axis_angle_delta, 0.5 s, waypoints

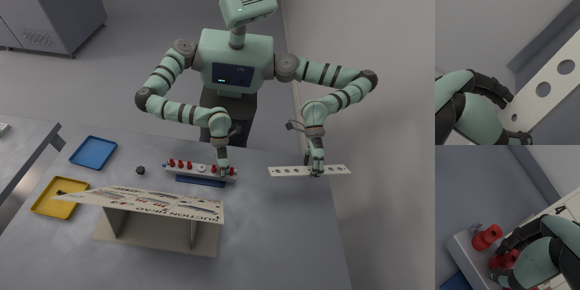R 559 14 926, 2 1 -100, 97 26 2, 13, tips 12 25 104, 20 51 105, 5 51 105. L 548 318 1000, 36 8 -93, -91 -19 -37, 42, tips 13 -12 104, 20 -67 105, 5 -67 105. Base. Camera 936 2 1611, -58 -3 -81, -12 99 6

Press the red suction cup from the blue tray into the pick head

right position: 0.1 0.0 -0.8; gripper: 0.0; thumb: 0.2 1.8 -0.6; index: -0.2 -1.1 -0.4; middle: 0.1 -0.8 -0.3
left position: 0.0 0.0 0.0; gripper: 2.7; thumb: 0.2 -3.1 -0.9; index: -0.1 1.5 -0.2; middle: -0.1 1.5 -0.4
base: 0.0 0.0 0.0
